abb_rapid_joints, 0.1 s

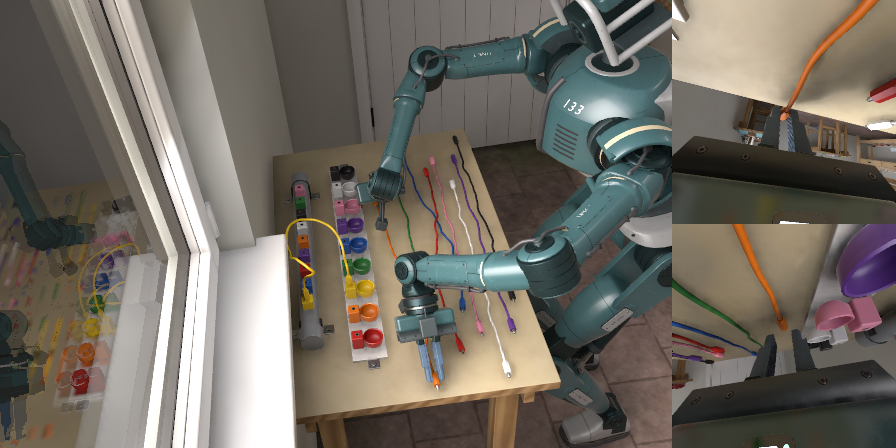R joints 93 4 -121 71 -99 101 -30, 514 -149 37, 7 -71 -71, 99 11 -1, 23. L joints 95 44 -122 92 -115 97 -34, 472 401 29, -4 70 -71, -100 -7 -1, 12. Torso joints 299. Base. Camera 604 1211 1182, 1 -74 -67, -99 9 -11
T_ROB_R: MoveAbsJ [93.0,3.7,-121.1,71.1,-98.8,101.4,-29.8], vmax, fine, tool0;
T_ROB_R: g_MoveTo 22.6;
T_ROB_L: MoveAbsJ [94.5,44.1,-122.0,92.2,-114.6,97.1,-33.8], vmax, fine, tool0;
T_ROB_L: g_MoveTo 11.5;
Set_torso [299.1];
Set_base [0.0,0.0,0.0];

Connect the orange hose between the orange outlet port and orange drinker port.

T_ROB_R: MoveAbsJ [91.1,3.1,-122.1,69.5,-100.0,100.0,-29.3], vmax, fine, tool0;
T_ROB_L: g_MoveTo 0.0;
